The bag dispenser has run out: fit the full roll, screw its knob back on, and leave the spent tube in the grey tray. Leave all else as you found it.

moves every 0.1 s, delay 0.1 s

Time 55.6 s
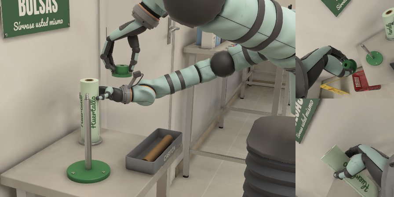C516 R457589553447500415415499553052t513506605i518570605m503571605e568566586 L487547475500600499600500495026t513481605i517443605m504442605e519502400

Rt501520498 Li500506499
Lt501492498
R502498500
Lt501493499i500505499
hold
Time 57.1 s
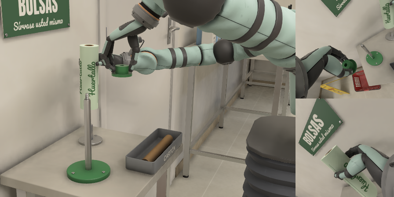C516 R457555553447500415415500553051t511506604i517570605m503570606e571555597 L487547476500600499600500495026t512481604i518443606m503442605e519502400

R504443489500498500500t504521498
R505445485500497501500
R505449478500496501500
R506454470500494500500e488466496
R507462462500492500500e487468492
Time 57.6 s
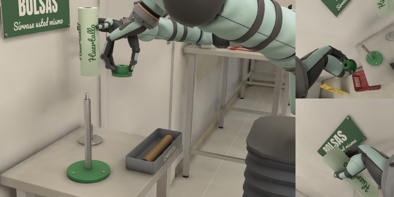C516 R458528543453500412412500547051t512506605i517570605m503570606e566539598 L487547476500600499600500495026t512481604i518443606m503442605e519502400

R508474454500491501500e486477486
R509485449500491501500e485485482 Lt502493499m500502500
R509493447500491500500e485490479
R509497448500490500500e484492477
R509498451500490500500e486491477
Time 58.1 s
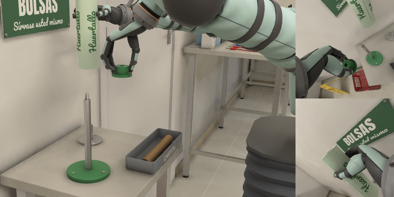C516 R461521513471500404404500529051t512506605i517570605m503570606e558532589 L487547475500600499600500495026t513481605i518443606m503442605e519502400

R508501457500492500500e488491478
R508503467500494500500
R507505477500495500500
R505508489
R503508498
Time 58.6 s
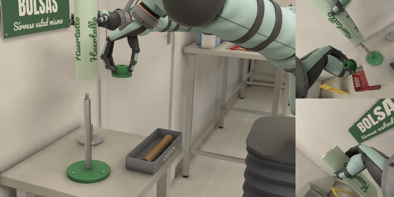C516 R463524499480500402402500520051t512506605i517570605m503570606e554530581 L487547475500600499600500495026t513481605i518443606m503442605e519502400

R503504500
hold
hold
hold
hold
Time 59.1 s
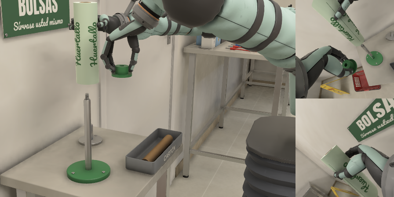C516 R463525499480500402402500520051t512506605i517570605m503570606e554532581 L487547475500600499600500495026t513481605i518443606m503442605e519502400

hold
R504498501
hold
hold
hold
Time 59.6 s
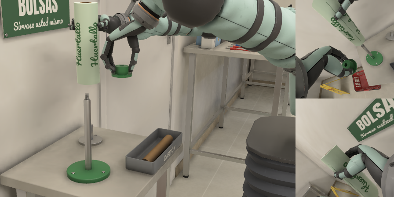C516 R463526499480500402402500520051t512506605i517570605m503570606e554532581 L487547475500600499600500495026t513481605i518443606m503442605e519502400

R502507499
R500516499
R500515500
R501510500
R502508500 Lt500493499m500503499
